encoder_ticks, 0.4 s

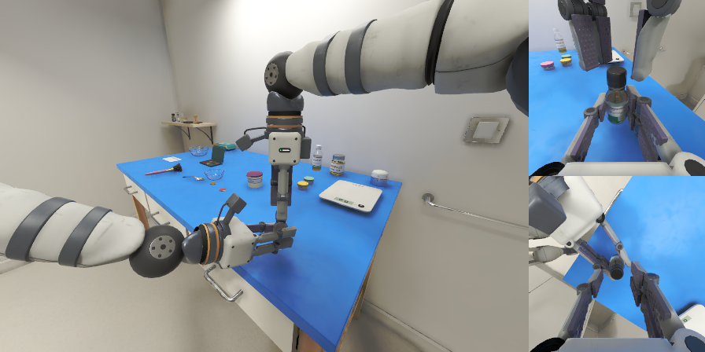R joints 157 3 47 62 -30 -89 135, 460 -59 1026, 0 0 -100, 99 -11 0, 44. L joints 140 31 51 120 -27 21 138, 460 -60 956, 48 -83 -28, -87 -50 0, 29. Torso joints 400. Camera 142 -6 1204, 94 -6 -34, -6 -100 0
3834,2081,2581,2753,1701,1035,3579,44,3638,2401,2624,3416,1740,2283,3620,29,400

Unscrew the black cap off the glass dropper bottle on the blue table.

3826,2095,2592,2783,1682,1057,3595,45,3640,2401,2623,3417,1741,2283,3620,1,400
